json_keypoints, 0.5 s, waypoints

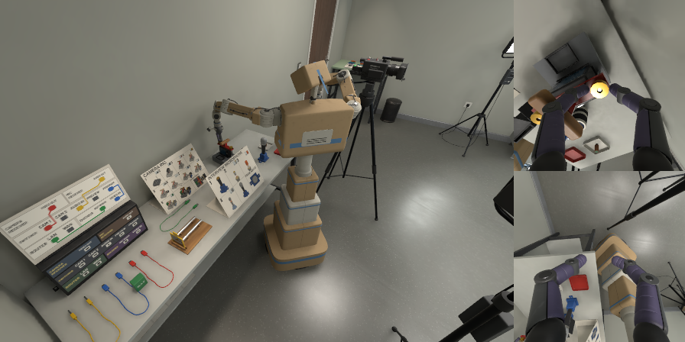R 477 -243 1126, 0 0 -100, -78 -63 0, 38, tips 0 -28 146, 0 27 146. L 413 570 996, 1 -1 -100, 97 23 0, 30, tips 0 23 146, 0 -23 147. Base. Camera -1280 602 2033, 76 -15 -63, -20 -98 0
{"right": {"points": [477.4, -242.3, 1246.3, 499.4, -224.4, 1126.2, 454.5, -260.8, 1126.4], "thumb": [0.0, -27.8, 145.5], "index": [0.0, 26.6, 146.4]}, "left": {"points": [412.0, 570.5, 1115.9, 436.9, 575.6, 996.0, 388.3, 564.0, 995.8], "thumb": [0.0, 23.3, 145.8], "index": [0.0, -23.3, 146.6]}, "base": [0.0, 0.0, 0.000]}

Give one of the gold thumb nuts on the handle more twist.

{"right": {"points": [477.2, -242.5, 1246.3, 499.4, -224.7, 1126.2, 454.3, -261.2, 1126.5], "thumb": [0.0, -27.6, 145.1], "index": [0.0, 26.7, 146.0]}, "left": {"points": [403.8, 457.9, 1263.2, 445.0, 479.2, 1143.3, 363.0, 436.9, 1143.2], "thumb": [0.0, 45.0, 145.8], "index": [0.0, -44.7, 146.7]}}
